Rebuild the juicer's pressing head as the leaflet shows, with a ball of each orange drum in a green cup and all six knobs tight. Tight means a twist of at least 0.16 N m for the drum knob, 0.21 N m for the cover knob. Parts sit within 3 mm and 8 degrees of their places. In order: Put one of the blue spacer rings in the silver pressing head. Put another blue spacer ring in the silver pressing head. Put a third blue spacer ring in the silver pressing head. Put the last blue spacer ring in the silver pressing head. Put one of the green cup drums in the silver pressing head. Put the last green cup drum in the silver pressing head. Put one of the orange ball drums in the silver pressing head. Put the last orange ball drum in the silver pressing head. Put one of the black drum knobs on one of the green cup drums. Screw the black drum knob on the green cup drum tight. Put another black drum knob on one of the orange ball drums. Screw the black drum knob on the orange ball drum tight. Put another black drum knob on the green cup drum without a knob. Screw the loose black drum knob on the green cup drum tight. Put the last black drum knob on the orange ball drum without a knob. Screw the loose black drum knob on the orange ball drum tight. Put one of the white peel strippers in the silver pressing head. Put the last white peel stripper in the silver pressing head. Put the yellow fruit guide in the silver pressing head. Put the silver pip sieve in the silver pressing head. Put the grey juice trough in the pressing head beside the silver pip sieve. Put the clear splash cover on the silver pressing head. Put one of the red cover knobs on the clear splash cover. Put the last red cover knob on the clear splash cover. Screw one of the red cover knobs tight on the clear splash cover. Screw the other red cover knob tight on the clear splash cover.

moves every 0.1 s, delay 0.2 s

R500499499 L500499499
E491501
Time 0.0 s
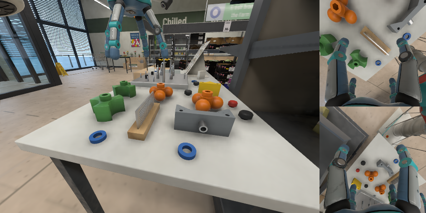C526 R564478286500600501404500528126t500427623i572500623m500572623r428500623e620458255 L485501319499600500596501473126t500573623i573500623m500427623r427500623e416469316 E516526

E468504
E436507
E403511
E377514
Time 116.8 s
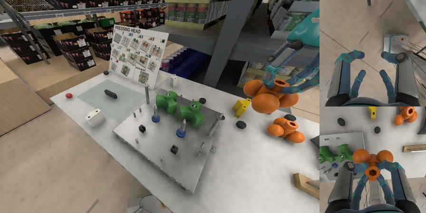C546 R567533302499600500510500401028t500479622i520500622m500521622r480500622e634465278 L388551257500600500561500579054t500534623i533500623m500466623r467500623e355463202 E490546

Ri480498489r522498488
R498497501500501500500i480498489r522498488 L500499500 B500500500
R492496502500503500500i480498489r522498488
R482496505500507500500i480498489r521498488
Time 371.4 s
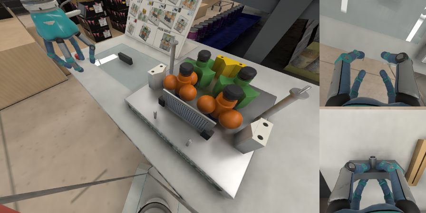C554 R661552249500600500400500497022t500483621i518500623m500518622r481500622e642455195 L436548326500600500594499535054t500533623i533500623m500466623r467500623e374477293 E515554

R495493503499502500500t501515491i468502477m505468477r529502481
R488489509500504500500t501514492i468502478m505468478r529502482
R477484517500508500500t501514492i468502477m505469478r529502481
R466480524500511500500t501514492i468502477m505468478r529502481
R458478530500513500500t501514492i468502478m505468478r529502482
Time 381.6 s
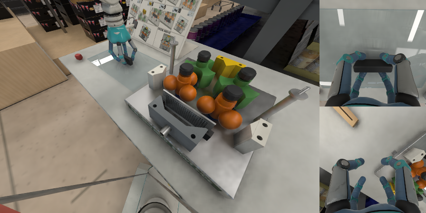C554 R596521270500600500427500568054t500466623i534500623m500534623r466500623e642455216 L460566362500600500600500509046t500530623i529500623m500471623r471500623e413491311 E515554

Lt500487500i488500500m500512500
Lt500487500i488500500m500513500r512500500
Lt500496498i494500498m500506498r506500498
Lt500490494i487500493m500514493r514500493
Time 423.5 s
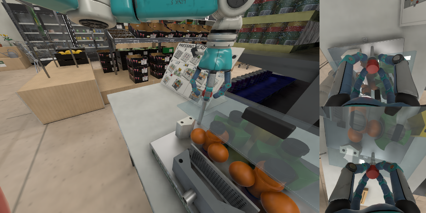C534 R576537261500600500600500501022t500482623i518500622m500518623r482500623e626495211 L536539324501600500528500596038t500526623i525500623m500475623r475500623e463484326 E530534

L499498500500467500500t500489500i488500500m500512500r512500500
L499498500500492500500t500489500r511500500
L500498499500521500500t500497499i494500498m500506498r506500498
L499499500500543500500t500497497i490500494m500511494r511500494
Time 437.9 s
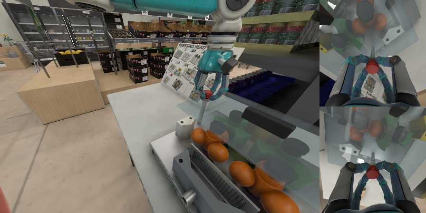C534 R576538262500600500600500508024t500481622i518500622m500519623r481500622e626494211 L536540324500600500419500441024t500518622i519500623m500481622r482500622e464476327 E530534

R498497500500501500500t500499500i499500500m500499500r501500500 L500497501501500500500t500499500i499500500m500501500r501500500
R499497500500489500500t500499500i501500500m500501500r499500500 L500497501500488500500t500501500i501500500m500499500r499500500
R499498500501466501500t500497500i503500500m500502500r498500500 L499497501500466500500t500503500i502500500m500497500r497500500
R499498499500449501500t500496499i504500499m500503499r497500499 L499498500500449500500i503500500m500496500r497500500e499505500
R500499498500444500500t500497500i504500500 L500498499499444500500t500502500m500497500
R500499499500443500500 L500498499499443500500t500501500r499500500
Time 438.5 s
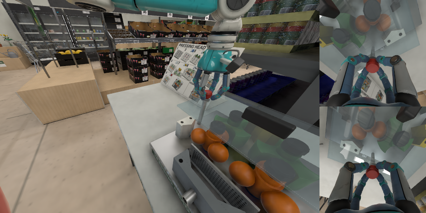C534 R576537262500600500596500529028t500479622i520500623m500521623r478500623e626493211 L536540324500600500434500425028t500521622i521500623m500480623r480500622e464476327 E530534

R499498499500444500500i502500500m500503500 L499498499500443500500
R500498499500444501500t500499501i502500501r498500501 L500498499500444500500
R500498499500443501500t500498501 L500498499499444500500i502500500m500499500r499500500
R500498499500444500500 L500498499499444500500t500501500m500498500r498500500
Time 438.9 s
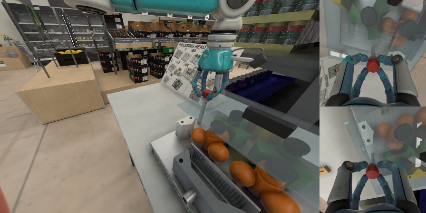C534 R576537262500600500544500590034t500476622i523500623m500523622r477500622e627489211 L536540324500600500512500401032t500523622i523500623m500477623r478500622e464478327 E530534

R499498499500444500500i501500500 L499498499499443500500
R499498499500443501500r499500500 L499498499500443500500t500502501i501500500r498500501
R500498499500443501500 L499498499500443501500i501500500r498500501
R500499499501443501500 L500498499499444500500t500502501
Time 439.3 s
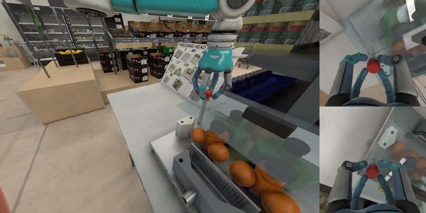C534 R576537261501600500463501593037t500475623i525500623m500525623r475500623e628486212 L536539324501600500581499441034t500523622i524500623m500476623r477500622e464479327 E530534

R500498500501444501500e501490501 L500498500499444500500e499507499
R499498500500444500500 L499498500500443500500m500499500
R499498499500444500500 L499498499500444501500
R499499499500443500500 L499498499499444500500
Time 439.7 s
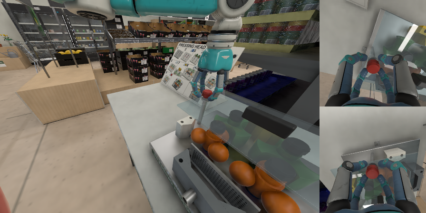C534 R576537262500600500406500535037t500475623i526500623m500525623r474500623e628483212 L536539324501600500598500521037t500525623i525500623m500475623r475500623e463481326 E530534

R500498499501443501500 L500498499499443500500
R500498499501443501500 L499499499500443500500
R500498499500443500500 L500498499500443501500
R500498499500444500500 L500498499499444500500
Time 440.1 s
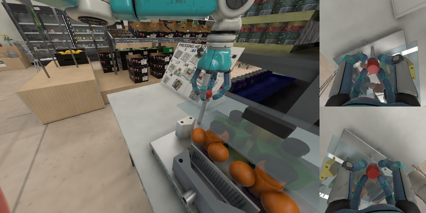C534 R576537262500600500411500454037t500475623i526500623m500525623r474500623e628481213 L536540324500600500551500586038t500525623i525500623m500474623r475500623e463483326 E530534

R499498499500444501500 L500498499499444500500
R499498499500456501500t500509500i491500500m500493500r508500500 L499498499500456500500t500491500i492500500m500507500r508500500
R500498499500479500500t500512500i488500500m500489500r512500500 L499498499500479500500t500488500i488500500m500511500r511500500
R500498499501508500500t500507500i493500500m500493500r507500500 L499498500500507500500t500494500m500511500
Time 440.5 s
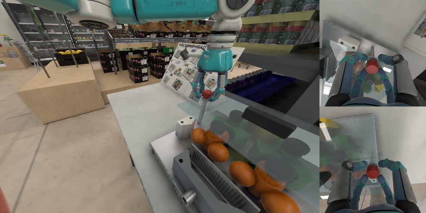C534 R576537262500600500474500403037t500475623i526500623m500525623r474500623e629478213 L536540324500600500471500596038t500525623i525500623m500474623r475500623e463484326 E530534

R499499499500534500500t500504497i494500496m500495497r505500497 L500498500500534500500i498500499m500501499r501500499
R499499499500550499500t500508494i487500492m500488493r511500493 L500499499501551500500t500494496i492500495m500508495r508500495
R499499499500556499500m500489494r510500494 L499499499501556500500t500489494i485500492m500515492r515500492
R499498499500556499500t500508496i488500495m500491496r509500496 L499498499501556500500t500487493i481500490m500519490r519500490
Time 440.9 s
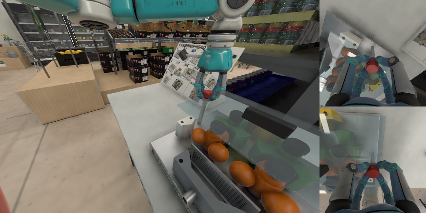C534 R576537262500600500471500404026t500480624i520500624m500520623r480500624e629479213 L536539324500600500474500597027t500519624i520500625m500479624r480500624e463484326 E530534

R499497499500556500500i489500495 L499498499501556500500i483500491m500519491
R499497499500556500500 L499498499500557499500
R499497499500557499500e500502500 L498497499500557500500i484500492
R499498499500556499500 L498497499501556500500
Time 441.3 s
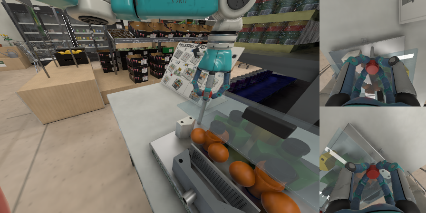C534 R576537261500600500410500456025t500481622i519500623m500519622r481500622e628481212 L536540324500600500553500585025t500517623i518500623m500479623r481500623e464482326 E530534

R499498499500556499500 L498498499501556499500
R499497499500556500500 L498498499501556499500
R499497500500557500500 L497498500501556500500
R499498500499557499500 L497498500501556500500
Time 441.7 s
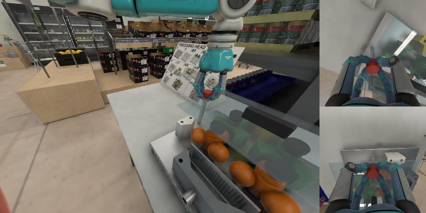C534 R576537261500600500407500537025t500481622i519500623m500519622r481500622e628483212 L536540324501600500598500518025t500517623i518500623m500479623r481500623e464480326 E530534

R498498500499556499500 L497498501501557500500
R498497500500556499500 L497498501501557500500
R499497500500556500500i488499495m500490496r510499496 L498498501501556500500
R498498500500557500500i489499495m500491496r509499496 L498498502501556500500
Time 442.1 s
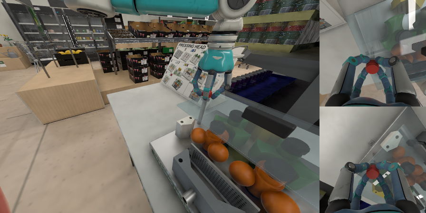C534 R576537262500600499465501594025t500481622i519500622m500519622r481500622e627486212 L536540324500600500579500439025t500517623i518500623m500479622r481500623e464479326 E530534

R498498500500557499500i490499495r509499496 L498498502501556499500
R499497500500556499500t500509496i488499495m500489495r511499495 L498498502501556499500
R499497500500556500500t500510496i487499494m500487494r513499494 L499498502501556500500i484499492m499518492r518499492
R499498500500556500500t500511495i485499493m500486493r515499493 L499498502501556500500i483499492m499518492r517499492
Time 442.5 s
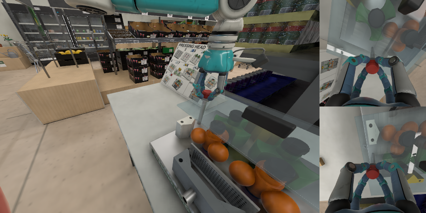C534 R576537262500600500545500589025t500481622i519500622m500519622r481500622e627490212 L536540324500600500509500400025t500517623i518500623m500479622r481500622e464478327 E530534

R499498500500556499500i485499493r515499493 L500498502501557500500i483499491m499518491r517499491
R499497500500544499500t500507497i490499496m500491496r509499496 L500498502500545499500i484499491m499518491r518499491
R499497500500522500500i490499495m500490495r510499495 L500498502500522499500i483499491m499518491r518499491
Rt500509496i488499494m500488494r512499494 Li483499491m499517491r518499491
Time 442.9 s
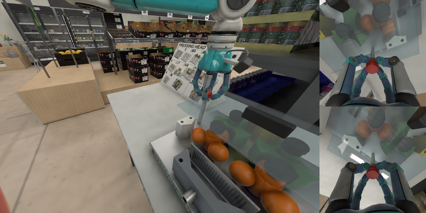C534 R576537262500600500596500527024t500482622i519500622m500519622r481500622e626493211 L536540324500600500433500426024t500517623i518500623m500480622r481500623e464476327 E530534

Rt500510495i486499493m500486493r514499493 Li483499492m499517492r518499492
Ri485499493m500485493r514499493 L500498501501500500500i483499492m498517492r518499492
Rt500505498i492499497m500492497r507499497 Lt500494497i491499496m499509496r509499496
R499497500500501500500t500499500i500500501m500500501r500500501 L500498501500501500500t500500499i499500500m500501500r500500499
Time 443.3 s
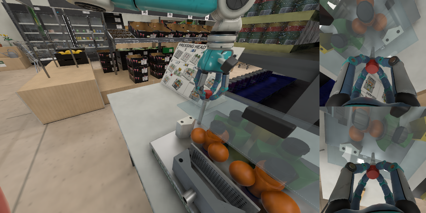C534 R576537262500600500600500508024t500482622i519500622m500519622r481500622e626494211 L536540324500600499420500441024t500517623i518500623m500480622r481500622e464476327 E530534

R499497500500489500500t500498500i502500500m500502500r498500500 L500498501500489500500t500501500i501500500m500499500r498500500
R499498500500466500500t500497500i503500500m500503500r497500500e503490501 L500498501500466500500t500502500i502500500m500497500r497500500
R499499500500450500500t500496500i504500499m500503499r497500499 L500498501500449500500t500503500i503500500m500496500r497500500
R500499499500445500500t500497500 L500499500500443500500t500505500i504500500m500496500r496500500e498505500
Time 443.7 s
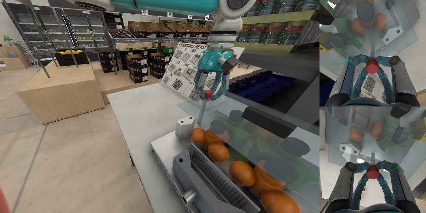C534 R576537262500600500599500514027t500480623i520500623m500521623r479500623e626494211 L536540324500600500423500437027t500520623i520500623m500479623r480500623e464476327 E530534

R500499499500443501500m500501500 L500499499500443500500t500505499m500498500
R500498498500443501500t500498500i502500500m500501500r498500500 L500498499500444500500t500503500i504500500m500499500
R500498499500444501500i502500501m500501501r498500501 L499498499499444500500r498500500
R500498499500444500500m500502501 L499498499499443500500
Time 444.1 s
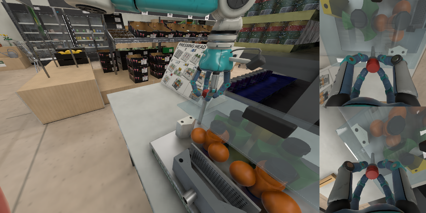C534 R576537262500600500561500579033t500477623i523500622m500523622r477500622e627490211 L536540324500600500490500401036t500524623i523500623m500475623r476500623e464477327 E530534

R500498499501444500500 L499498499500443500500
R499498499500444501500 L500498499500444500500
R499498499500443501500 L500498499499444500500
R500498500500443500500 L499498500499443500500
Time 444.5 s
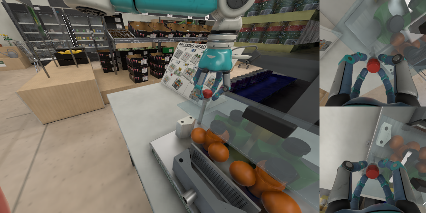C534 R576537261500600500483500598036t500475623i525500623m500525623r475500623e628486211 L536540324500600500567500426037t500526623i526500623m500475623r475500623e464478327 E530534

R500498500501444500500t500499500 L499499500500443501500e499506499
R500498499500444501500 L500498499500444501500
R500499498500443500500 L500498498499444500500
R499499499500443500500 L500498499500443500500
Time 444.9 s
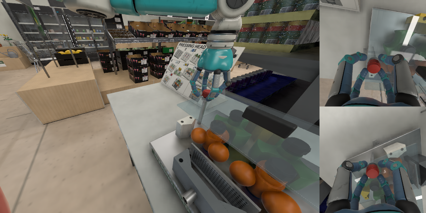C534 R576537262500600500415500553037t500475623i525500623m500525623r475500623e628484212 L536540325500600500600500500037t500526623i526500623m500475623r474500623e464480326 E530534

R499498500500444501500 L499498500500443500500
R499498500500444501500e501491501 L499498500499444500500
R500498499501444501500 L499498499499444500500
R499498499501444501500 L500498499500444500500e501509498
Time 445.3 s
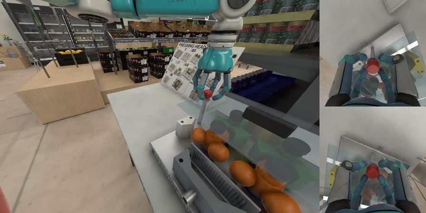C534 R576537262500600499404500473038t500474623i525500623m500525623r475500623e628482212 L536540324500600500568500574037t500526623i526500623m500475623r474500623e464481326 E530534

R500498498500443500500 L500499499500443501500
R500498499500443500500 L500499499499443500500i499500500
R500498499500456500500t500507500i491500500m500492500r508500500 L499498499499456500500t500492500i492500500m500507500r507500500
R499498499501479500500t500511500i488500500m500489500r512500500 L499498499500479500500t500488500i489500500m500511500r511500500
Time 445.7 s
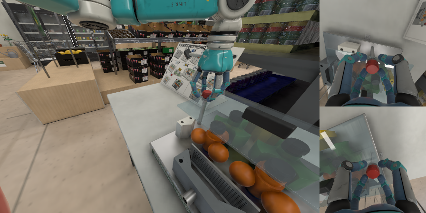C534 R576537262500600500455500411038t500474623i525500623m500525623r475500623e628479213 L536540324500600500491500600037t500526623i526500623m500475623r474500623e464485326 E530534

R499498499501508500500t500511500i492500500 L500499499500508500500i489500500r511500500
R500499499500535500500t500504498i491500496m500492496r508500496 L500499500501535500500t500497498i494500497m500506497r505500497
R500499500499551500500t500511493i480500488m500481489r518500489 L499499500501551500500t500490492i483500489m500518489r516500490
R500499500499556500500t500518488i471500480m500472481r527500481 L499499500501556500500t500482487i473500481m500528481r526500482
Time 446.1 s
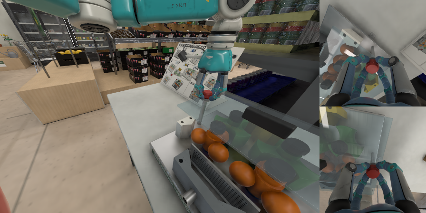C534 R576537262501600500486501401024t500481624i520500625m500519624r482500624e629478213 L536540324500600500459500591024t500518624i519500624m500480624r481500624e464486325 E530534

R499498499500556499500t500514492i478500486m500479487r521500487 L499498500501557499500t500481488i473500482m500529481r527500482
R499498499500556499500t500513493i478500487m500479488 L499497500501557499500t500482489m500528482
R499498499500556499500 L499497500501557500500
R499497499500556499500m500480488r520500488 L499497500501558500500m500527482
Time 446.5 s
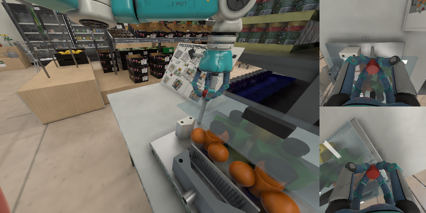C534 R576538262500600500420500439022t500482622i518500623m500517622r483500622e628481213 L536540324500600500535500594022t500517621i517500622m500482622r482500621e463484326 E530534

R499497499500556499500 L499497500501558500500
R499498499500556500500e500502499 L499497500501558499500
R499498499500557500500 L499497500501559499500
R499497499500557499500 L499497500501560499500
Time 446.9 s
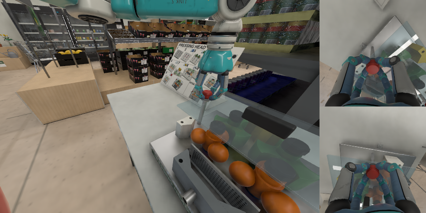C534 R576538261500600500402501517022t500482622i518500623m500517622r483500622e628483212 L536540324500600500592500539022t500517621i517500622m500482622r482500621e464481326 E530534

R499498499500556499500t500514492i477500486m500478487r522500487 L499497500501560500500
R499498499500556500500t500513493i479500488m500480489r521500489 L498498499501560500500
R499497499500557500500t500514492i477500486m500478487r522500487 L497498498501559500500i479501486m500526483r530501481
R499498500500557499500t500516491i474500484m500476485r525500485 L498498499501558499500
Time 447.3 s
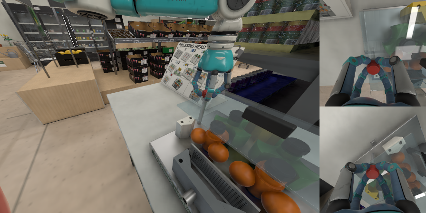C534 R576538261500600500446500584022t500482622i518500623m500517622r483500622e628485212 L536540325500600500591500459022t500517621i514500620m500482621r478500622e464479326 E530534

R498498500500557499500t500518489i472500481m500473482r528500482 L499498499501559500500i476501485m499525485r528501482
R498497500500557500500t500519488i470500480m500472481r529500481 L498498499501560500500
R498497499500557500500 L497498497500560501500i479501487m499521488r531501481
R498497500500558499500 L496498499500559500500t500479488i479501487m499522487r530501481
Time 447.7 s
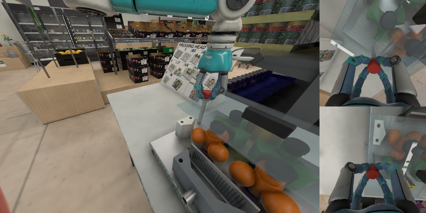C534 R576538261500600500526500597022t500482622i518500622m500517622r483500622e627488211 L537540325501600501531500405022t500520622i515500621m500485620r479500622e464478326 E530534

R498497500500558499500 L498499499501559500500i476502485m498523486r527502483
R498497500500558500500 L499499499501559500500t500479488i474502483m498524485r526502483
R498497500500546500500 L498499497500547500500t500477487i473502483m498520488r523502486
R498498499500525500500 L498499498500524500500t500478487i472502482m499521487r523503485
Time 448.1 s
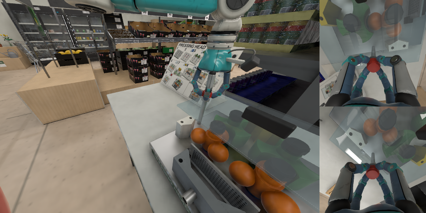C534 R576538261500600500588500547022t500482622i518500622m500517622r482500622e626492211 L536540325500600500451501413023t500521623i518500622m500485621r484500621e464477327 E530534

L499499499500508500500i472503482m499523486r524503485
Li472503482m499523485r524503485
Li472503482m499524485r524503485
Rt500510495i484500492m500484492r517500491 Lt500489495i485502493m499513494r513502494
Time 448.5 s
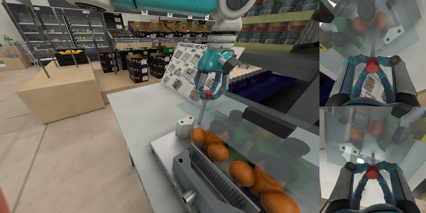C534 R576538261500600499600500510023t500482622i518500622m500518622r482500623e626494211 L536540324500600500420500439022t500519622i518500622m500483621r483500621e464476327 E530534

R499497500t500499500i499500500m500499500r501500500 Lt500499500i499500500m500501500r501500500
Rt500498500i501500500m500501500r499500500 Lt500501500i501500500m500499500r499500500
Rt500498500i502500500m500502500r498500500 Lt500503500i502500500m500498500r498500500
Rt500497499i503500499m500503499r498500499 Li502500500m500498500r498500500
Rt500498500i503500500
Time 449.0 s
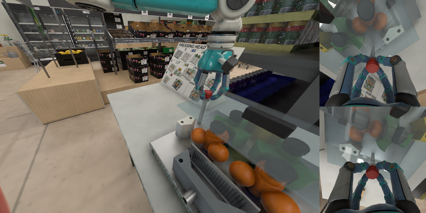C534 R576537262500600500600500508027t500479622i519500623m500520623r479500624e626494211 L536540324500600500420500440026t500521622i521500623m500481622r481500621e464476327 E530534

Rt500499500 Lt500502500i501500500
Rt500501500m500501500
Rt500500501i503500500m500502500r498500500 Li501500500
R499498499t500498501m500503501 L499497499t500501500
R499494499t500497501i503500500r498500500 L499494499i502500500
R500488499 L500487499t500499500i501500500
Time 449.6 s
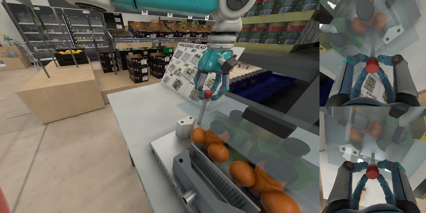C534 R576537262500600500600500507032t500478622i523500623m500523622r477500623e626494211 L536540324500600500419500441030t500523622i522500622m500480622r480500621e464477327 E530534

R501483499500499500500 L499481499500499500500t500499500
R502480498500497500500e504484501 L497477500500496500500i499500500
R506478495500493500500t500498500i502500500m500502500r498500500e507478496 L489479501500491500500t500501500i501500500m500498500r498500500
R514479492500489500500e509478488 L478483503500486500500t500502501i502500501m500496501r497500501
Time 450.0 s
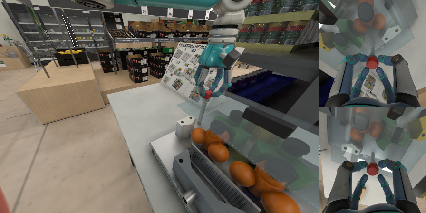C534 R576534262500600500600500508036t500475623i525500623m500525623r475500623e626492211 L536536324500600500420500441030t500523622i523500622m500480622r480500621e464474327 E530534

R520482488500486500500t500498500 L466487505500480500500t500505501i505500501m500494501r494500502
R523485486500484500500 L454490507500474500500m500494501r494500502
R524489484500484500500t500497500i503500500m500504500r496500500 L445494508500469500500
R525494483500484500500 L440497509500467500500r497500500
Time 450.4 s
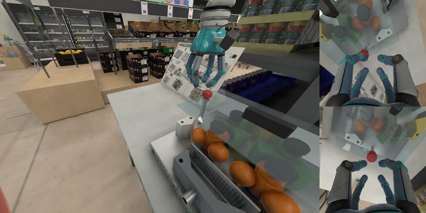C534 R581526259500600500597500522040t500473623i527500623m500527623r473500623e630483206 L527529326500600500433500426035t500525623i525500623m500476623r477500622e455470330 E530534

R527498480500483500500t500496500i504500500m500504500r496500500 L439499510500466500500t500504500i504500500m500496500r496500500
R529501476500481500500 L439500510500465501500t500503500
R526504475500481500500t500496500i504500500m500504500r496500500 L439500510499465501500t500505500i506500500m500494500r494500500
R521506476500483500500 L439499509499465500500t500504500i504500500
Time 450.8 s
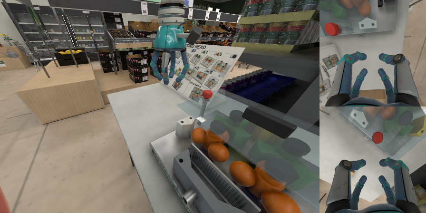C534 R593523251500600500589500545047t500470623i530500623m500530623r470500623e633478192 L503528330501600500475501403043t500528623i528500623m500472623r472500623e430468332 E530534

R515507480500486500500 L441499508500467500500m500497500
R509508487501490500500 L447499507500470500500
R504506493500494500500 L459500506500477501500
R501503497 L473503504500484501500
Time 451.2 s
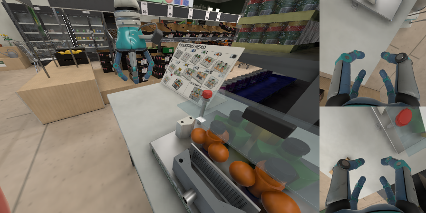C534 R602526242500600500575500566054t500466623i533500623m500534623r466500623e634474177 L477529334501600500526500403054t500533623i533500623m500467623r467500623e405465326 E530534

L486503502500491500500
hold
hold
hold
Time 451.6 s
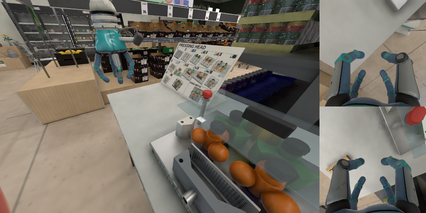C534 R603528240500600500571500570054t500466623i534500623m500534623r466500623e634474175 L464530336500600500550500413054t500534623i534500623m500466623r466500623e394463321 E530534

hold
hold
R500499500
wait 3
E492503
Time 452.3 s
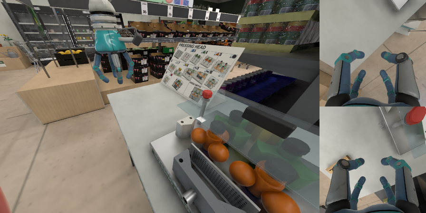C534 R603529240500600500571500570054t500466623i534500623m500534623r466500623e634474175 L464530336500600500550500413054t500534623i534500623m500466623r466500623e394463321 E530534

E469511
E435523
E403534
E383542
E380543
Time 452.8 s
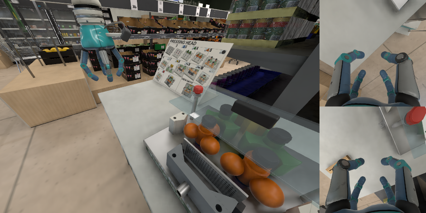C536 R601528252500600500563500577054t500466623i534500623m500534623r466500623e638473190 L453529331500600500559500419054t500534623i534500623m500466623r466500623e385462309 E524536

E396537
E427526
hold
hold
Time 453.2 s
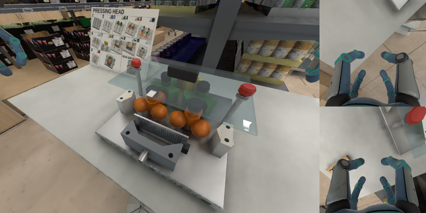C546 R578524298500600500519500598054t500466623i534500623m500534623r466500623e640469261 L409525299500600500590500456054t500534623i534500623m500466623r466500623e360458247 E496546

hold
hold
hold
hold
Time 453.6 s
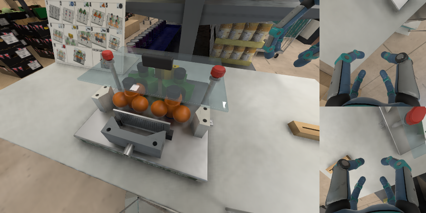C549 R568523309500600500506500600054t500466623i534500623m500534623r466500623e634468281 L401524286500600500595500469054t500534623i534500623m500466623r466500623e359457228 E488549

hold
hold
hold
hold
